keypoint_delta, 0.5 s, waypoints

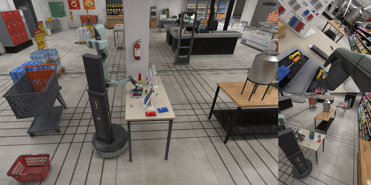R -2 1216 2018, -2 100 0, 100 2 7, 30, tips 20 22 149, 20 89 150, 8 53 83, -13 51 73. Base. Camera 2133, 0 52 85, 100 0 0

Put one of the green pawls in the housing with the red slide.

R538473507501501479508500493t500498500i500503500m500499507r500497506 B500500500
